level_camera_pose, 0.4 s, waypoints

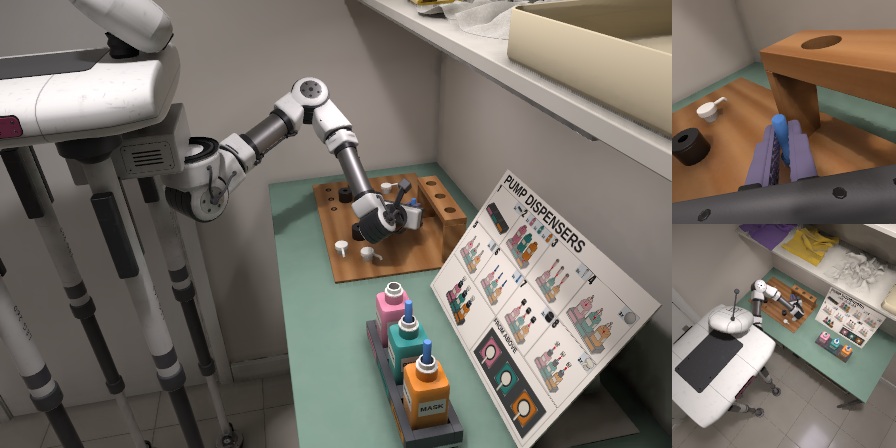R 160 648 1142, 47 28 84, 87 0 -49, 11. Base. Camera 703, -3 52 86, 100 6 0
R540662535547528584587500451011 B500500500

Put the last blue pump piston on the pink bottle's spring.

R531657552547528584587500451007
